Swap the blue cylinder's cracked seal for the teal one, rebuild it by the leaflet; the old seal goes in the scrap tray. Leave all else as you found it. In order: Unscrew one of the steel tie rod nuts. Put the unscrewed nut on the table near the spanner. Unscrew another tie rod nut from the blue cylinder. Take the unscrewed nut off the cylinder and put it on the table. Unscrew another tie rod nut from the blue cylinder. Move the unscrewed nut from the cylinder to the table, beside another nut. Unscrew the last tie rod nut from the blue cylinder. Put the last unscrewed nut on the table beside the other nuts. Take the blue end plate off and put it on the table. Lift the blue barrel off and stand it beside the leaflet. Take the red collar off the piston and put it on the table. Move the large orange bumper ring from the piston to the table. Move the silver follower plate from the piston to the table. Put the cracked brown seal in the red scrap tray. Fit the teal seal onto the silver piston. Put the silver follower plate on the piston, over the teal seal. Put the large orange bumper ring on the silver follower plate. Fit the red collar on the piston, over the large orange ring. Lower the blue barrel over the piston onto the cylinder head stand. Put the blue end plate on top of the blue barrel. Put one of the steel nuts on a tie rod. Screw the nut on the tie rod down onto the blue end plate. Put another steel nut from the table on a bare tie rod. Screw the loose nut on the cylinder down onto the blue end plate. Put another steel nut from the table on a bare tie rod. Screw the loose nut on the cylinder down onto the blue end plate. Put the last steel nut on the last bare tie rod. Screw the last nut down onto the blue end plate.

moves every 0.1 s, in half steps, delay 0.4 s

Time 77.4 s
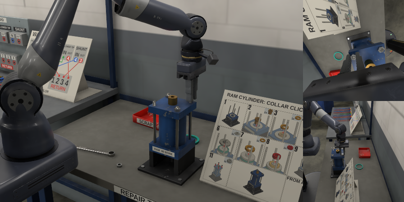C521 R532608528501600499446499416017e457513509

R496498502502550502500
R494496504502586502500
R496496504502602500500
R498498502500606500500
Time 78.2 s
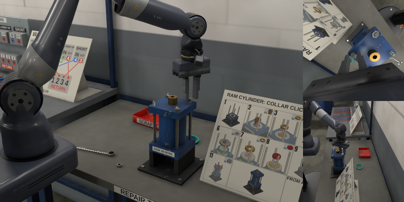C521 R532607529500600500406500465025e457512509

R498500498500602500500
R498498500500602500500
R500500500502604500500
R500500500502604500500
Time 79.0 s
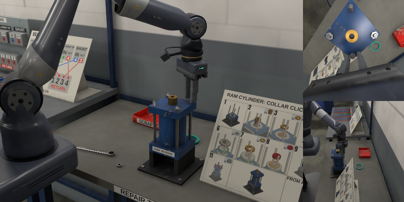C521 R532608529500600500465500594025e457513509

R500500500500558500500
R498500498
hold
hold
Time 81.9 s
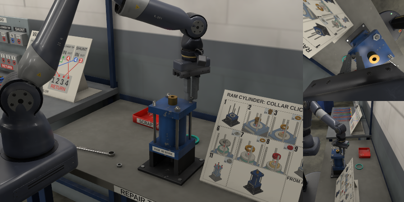C521 R532607528500600500419500441017e457513509

hold
hold
R496484504
R496472506502502500500
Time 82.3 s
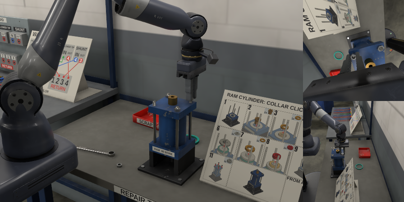C521 R532607528500600499445500416017e457513509

R489468513502510500500
R481474519500518500500
R464482534500526500500
R451486551500532500500
R438494566500538500500
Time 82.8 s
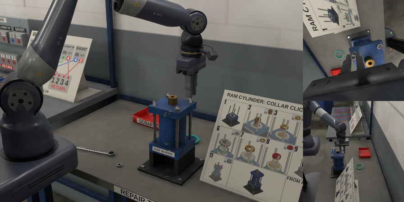C521 R531603529500600500444500417017e456512509

R431502573500542500500
R429514577500546502500
R431526575500546502500
R433542571502546500500
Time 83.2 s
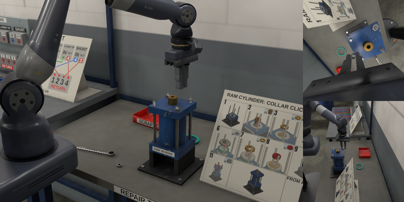C521 R523600538501600500428500431017e450509511

R436554566502546500500
R444566560502548502500
R451576551500548502500
R459586543500546500500
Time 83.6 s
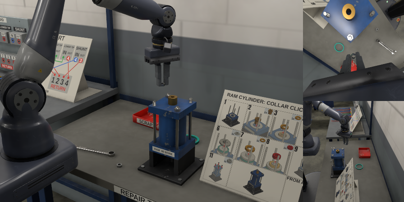C521 R508604555500600499409500459017e444507516

R466594536502546500500
R474598528502546500500
R479600519500546500500
R483602515500546500500
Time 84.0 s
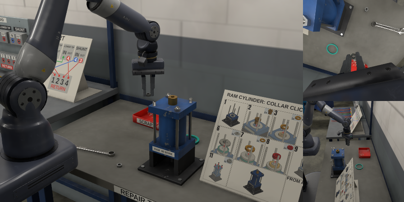C521 R497620568500600499400500493017e444509524

R489600511502544500500
R492590505502540500500
R496576500500534498500
R498558500500522498500
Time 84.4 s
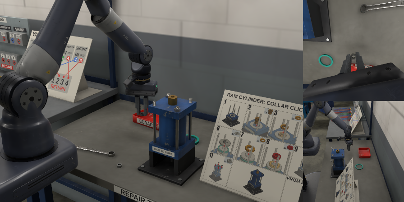C521 R491642574500600499404500528017e450518535

R500542500502512500500
R500530498
R500520498
R500510498
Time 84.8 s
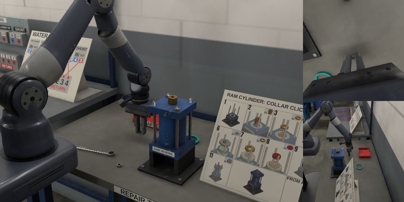C521 R490661575500600499416500554017e458529544

hold
hold
hold
hold
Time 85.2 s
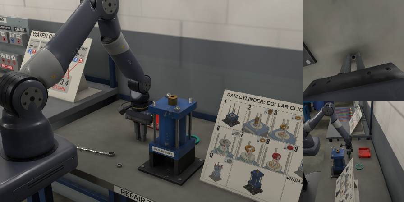C521 R490667576500600500418500557017e460534547

R500500498
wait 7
R500498498500500500512
hold
hold
hold
R500494500
R500480500
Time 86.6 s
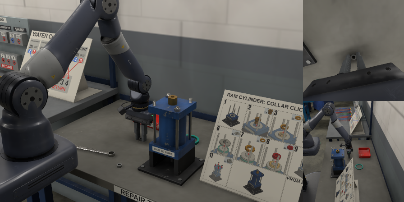C521 R490667575500600500418500557023e460534547

R500460498500506500496
R500438496500532500500
R503424492500560500500
R509410485500582500500
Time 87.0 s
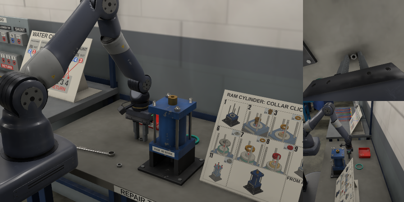C521 R490666576500600500418500557029e460534547

R513404479500592500500
R518404473500594500500
R522406466500596500500
R526408462500598502500
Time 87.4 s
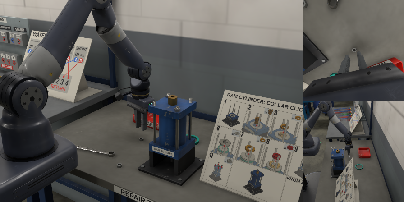C521 R491652575500600500439500580025e456526542

R527410458500596502500
R531412454500596500500
R533416452500598500500
R537420447500598500500
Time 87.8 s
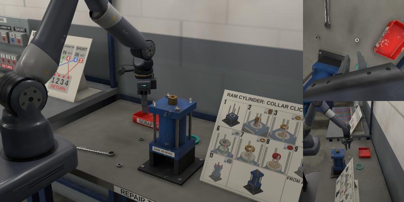C521 R496629567500600500516500599025e447512528

R538424445498596500500
R540432443498592500500
R538446445500584500500
R531466456500570500500
